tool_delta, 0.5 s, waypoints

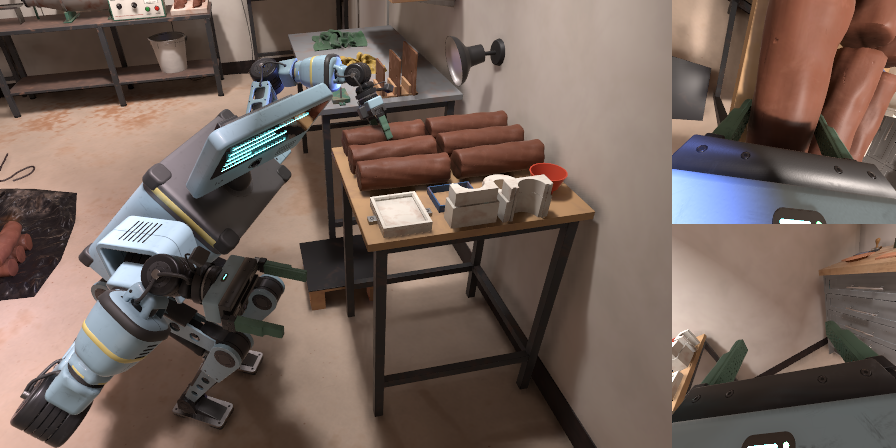R -99 558 558, 97 8 -24, -25 4 -97, 110. L 124 703 1420, 37 84 -40, 22 -49 -84, 82. Base. Camera 1507, -2 59 81, 100 4 0

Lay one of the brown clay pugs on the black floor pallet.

R500501499500500500500 L522523433491503492484 B500500500
